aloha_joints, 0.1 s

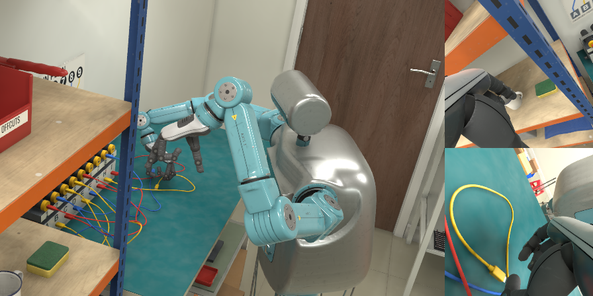R joints 92 54 -102 58 127 -99 -165, 474 -394 814, 13 32 -94, -93 37 0, 13, tips 18 27 106, 18 67 108, 7 43 74. L joints 130 49 -58 91 85 -116 39, 475 300 1273, 0 0 -100, -100 0 0, 72, tips 15 12 123, 16 -105 124, 6 -44 74. Torso joints 231. Base. Camera 565 1471 1938, -14 -88 -46, -99 9 14
[2.269, 0.858, -1.016, 1.589, 1.480, -2.018, 0.686, 0.75, 0.015, 0.012, 0.123, 0.016, -0.105, 0.124, 0.006, -0.044, 0.074, 1.610, 0.945, -1.782, 1.010, 2.214, -1.729, -2.872, 0.14, 0.018, 0.027, 0.106, 0.018, 0.067, 0.108, 0.007, 0.043, 0.074, 0.231, 0.000, 0.000, 0.000]

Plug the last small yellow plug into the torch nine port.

[2.267, 0.859, -1.017, 1.591, 1.479, -2.016, 0.687, 0.75, 0.015, 0.012, 0.123, 0.016, -0.106, 0.124, 0.006, -0.044, 0.074, 1.590, 0.915, -1.814, 0.964, 2.228, -1.706, -2.912, 0.07, 0.018, 0.032, 0.105, 0.018, 0.063, 0.107, 0.007, 0.044, 0.074, 0.231, 0.000, 0.000, 0.000]
